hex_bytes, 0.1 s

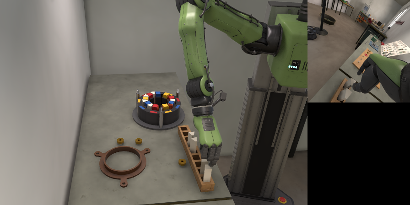R 184 599 687, -1 100 0, 20 1 -98, 15, tips 15 26 124, 15 69 126, 6 43 74, -10 41 66. Base. Camera 725, 1 50 86, 100 -2 0

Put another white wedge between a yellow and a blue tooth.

8038007D5800800800D75800800800800800800800800800800800800800800800
